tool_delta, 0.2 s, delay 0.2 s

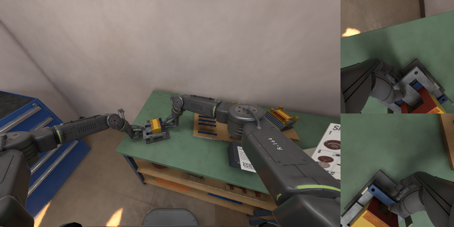R -31 554 439, -80 56 -21, 54 83 15, 14, tips 12 26 105, 20 52 105, 6 53 106, -8 34 55, -18 32 49. L -161 567 405, 91 34 25, 33 -94 9, 13, tips 13 -26 104, 20 -53 105, 5 -52 105, -8 -34 53, -18 -33 49. Base. Head 0 46. Camera 1464, 0 72 69, 100 0 0

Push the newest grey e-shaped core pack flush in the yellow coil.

R501503498511500500501t500500500i500500500m500500500r500500500l500501501 L500496489500500500501t500500500i500499500m500500500r500500501l501500501 B500500500 E501500
